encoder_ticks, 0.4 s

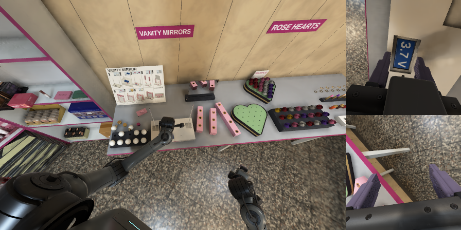R joints -6 36 -26 124 -10 -88 -37, 410 -270 120, 43 -27 -86, -89 5 -46, 94. L joints 7 8 -25 96 47 -103 102, 438 190 54, 0 1 -100, 83 56 0, 48. Torso joints 580. Base. Head 29 61. Camera 217 32 836, 42 24 -87, 49 -87 0
1976,2460,1755,3455,1939,1046,1631,94,2126,2138,1763,3140,2580,873,3212,48,580,0,0,2048,2383,2740

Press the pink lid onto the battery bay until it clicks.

1975,2460,1756,3455,1939,1046,1630,94,2047,2267,1759,3353,2498,850,3042,44,580,0,0,2048,2383,2740
